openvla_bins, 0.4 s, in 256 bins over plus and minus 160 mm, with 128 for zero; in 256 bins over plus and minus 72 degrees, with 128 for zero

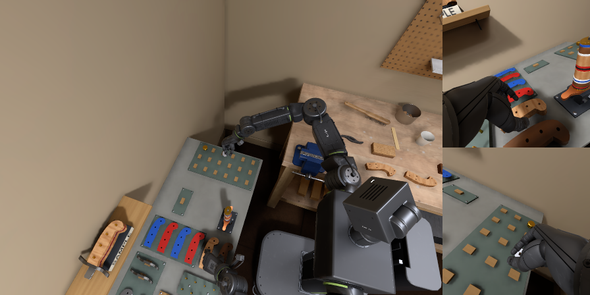R 37 32 1228, 7 81 58, -92 -18 35, 0, tips 13 30 104, 13 47 106, 5 36 62, -8 34 55, -18 32 50. L -26 424 957, 11 14 98, 93 34 -15, 24, tips 13 -14 104, 13 -64 106, 6 -36 62, -8 -34 55, -18 -33 50. Base. Camera 1122, -1 -51 -86

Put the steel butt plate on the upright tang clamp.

128 117 142 127 129 128 1 128 128 128 128 130 128 128 128 128 128 128 128 128 128 128 128 128 128 128 128 128 75 128 128 128 128 128 128 128 128 128 128 128 128 128 128 128 128 128 128
